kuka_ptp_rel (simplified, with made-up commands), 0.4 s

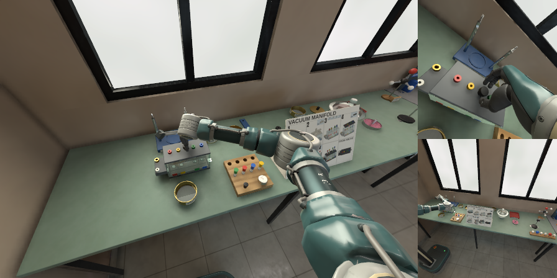R joints 69 28 -81 91 39 -70 64, 627 -15 163, 0 1 -100, 100 7 0, 34, tips 15 22 124, 24 71 126, 6 70 125, -10 41 60, -22 40 55. Torso joints 780. Base. Head -12 46. Camera 133 -20 703, 68 -14 -72, -21 -98 0

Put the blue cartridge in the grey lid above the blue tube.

PTP_REL {A1 1.63, A2 3.37, A3 1.93, A4 5.85, A5 -0.13, A6 -2.39, A7 0.65}
GRIP(33.1)
SET_middle({middle_x 1.0, middle_y 0.3, middle_z 0.0})
SET_ring({ring_x 0.1, ring_y -2.0, ring_z 3.2})
SET_little({little_x 0.5, little_y -1.7, little_z 3.6})
